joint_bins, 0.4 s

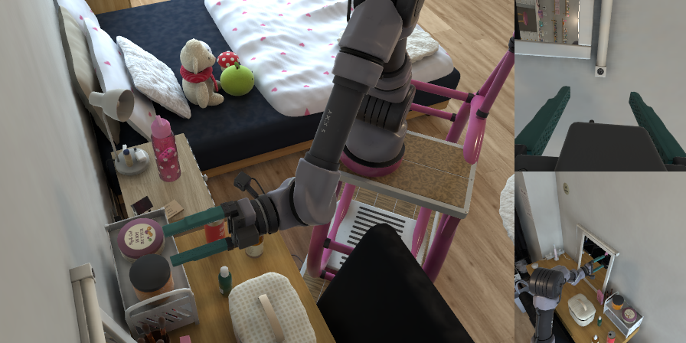R joints 6 21 0 119 -154 70 43, 864 -318 1311, 72 -70 0, 0 0 100, 80. Camera 1199 -31 1978, -61 -25 -75, -39 92 1

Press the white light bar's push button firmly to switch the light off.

done
